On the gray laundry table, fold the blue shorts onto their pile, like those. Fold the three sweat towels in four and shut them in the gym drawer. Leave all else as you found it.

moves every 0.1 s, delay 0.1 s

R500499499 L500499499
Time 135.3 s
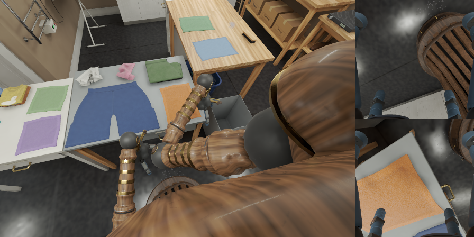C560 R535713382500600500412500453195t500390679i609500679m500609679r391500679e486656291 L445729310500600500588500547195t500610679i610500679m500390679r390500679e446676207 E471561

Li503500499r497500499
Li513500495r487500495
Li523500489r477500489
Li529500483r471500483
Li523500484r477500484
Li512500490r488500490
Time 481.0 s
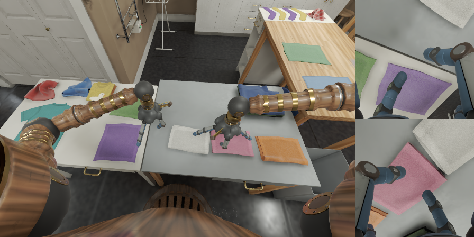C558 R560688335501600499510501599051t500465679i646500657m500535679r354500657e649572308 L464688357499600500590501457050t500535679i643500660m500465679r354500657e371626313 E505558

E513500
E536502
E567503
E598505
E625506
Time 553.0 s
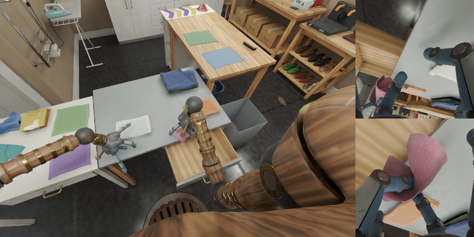C556 R516705369495599513465486593002t500487675i616500677m489509675r384500677e550677269 L424718342547587517412547505050t500535679i643500660m500465679r354500657e341611251 E480556

hold
R501500499
hold
hold
hold
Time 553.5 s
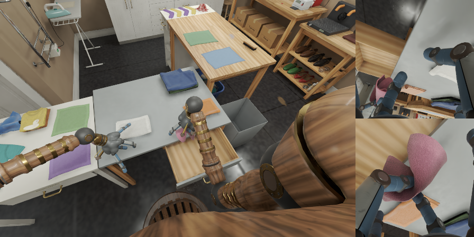C556 R516705369495599513465486593002t500487675i616500677m489509675r384500677e550677269 L424718342547587517412547505050t500535679i643500660m500465679r354500657e341611251 E480556

hold
hold
hold
hold
hold
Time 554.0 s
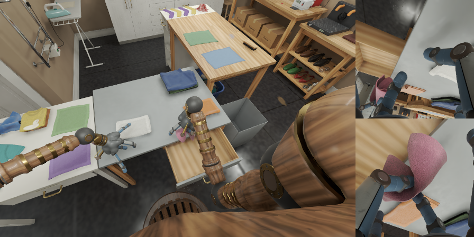C556 R516705369495599513465486593002t500487675i616500677m489509675r384500677e550677269 L424718342547587517412547505050t500535679i643500660m500465679r354500657e341611251 E480556

hold
hold
hold
hold
hold
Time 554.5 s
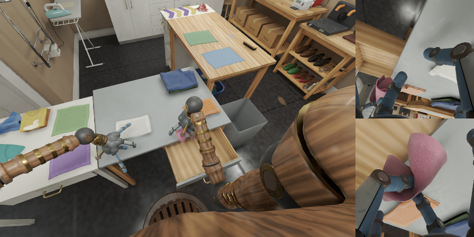C556 R516705369495599513465486593002t500487675i616500677m489509675r384500677e550677269 L424718342547587517412547505050t500535679i643500660m500465679r354500657e341611251 E480556

hold
hold
hold
hold
R498498504499500500500
R494498510
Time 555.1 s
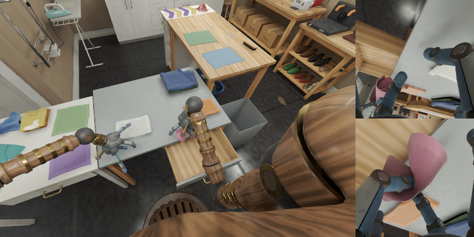C556 R516705369495599513465486593002t500487675i616500677m489509675r384500677e550677270 L424718342547587517412547505050t500535679i643500660m500465679r354500657e341611251 E480556

R492498513498500500500t500523483
R492498514498500500500
R491498515498500500500
R490497517498500499500
R489497519498499499500
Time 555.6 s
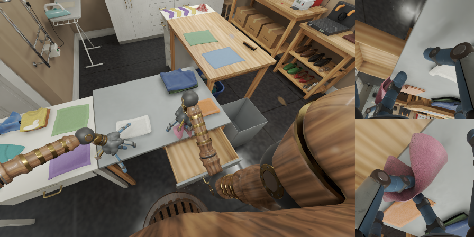C556 R512704376496599510465489593002t500487675i616500677m489509675r384500677e549676279 L424718342547587517412547505050t500535679i643500660m500465679r354500657e341611251 E480556

R488498520
R487499520498500500500
R487499520497500500500
R487498521498500499500
R487499522498500499500
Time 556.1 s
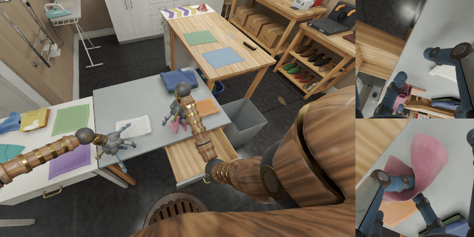C556 R504704387498600505464494593002t500487675i616500677m489509675r384500677e545673295 L424718342547587517412547505050t500535679i643500660m500465679r354500657e341610251 E480556

R486500522498500500500
R487500521498500500500
R488501520498500500500
R488502520498500500500
R489502519
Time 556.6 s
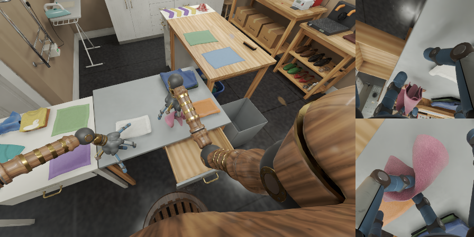C556 R497704399499600501465499593002t500487675i616500677m489509675r384500677e541667309 L424718342547587517412547505050t500535679i643500660m500465679r354500657e341610251 E480556

R491504517
R494508513
R497511509
R499512505
R500512503
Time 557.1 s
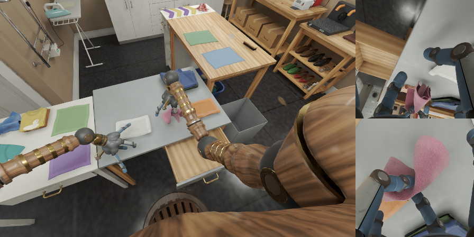C556 R492708407500600499464501593002t500487675i616500677m489509675r384500677e538663317 L424718342547587517412547505050t500535679i643500660m500465679r354500657e341610251 E480556

R501511500
R501508500
R501507499
R501507499
R501507499
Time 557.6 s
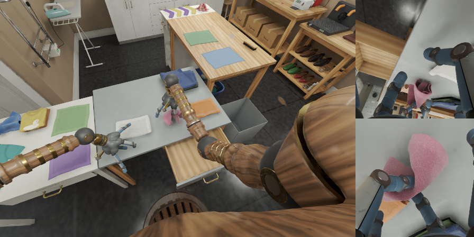C556 R491715408499600500464500593002t500487675i616500677m489509675r384500677e538663316 L424718342547587517412547505050t500535679i643500660m500465679r354500657e341610251 E480556

R501507499
R502507499
R502507499
R501507500
R501506500
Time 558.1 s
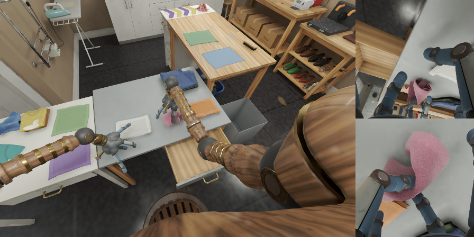C556 R491719408499600500464500593002t500487675i616500677m489509675r384500677e538664315 L424718342547587517412547505050t500535679i643500660m500465679r354500657e341610251 E480556

R501503499
hold
hold
hold
hold
R501496499
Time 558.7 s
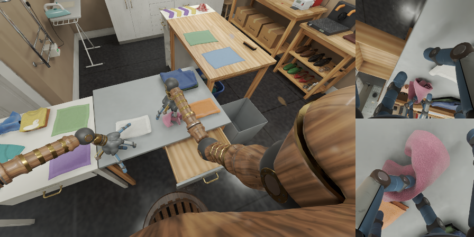C556 R491720408499600500464500593002t500487675i616500677m489509675r384500677e538664315 L424718342547587517412547505050t500535679i643500660m500465679r354500657e341610251 E480556

R501492499
R501487500
R501484500
R501482500
R502482499
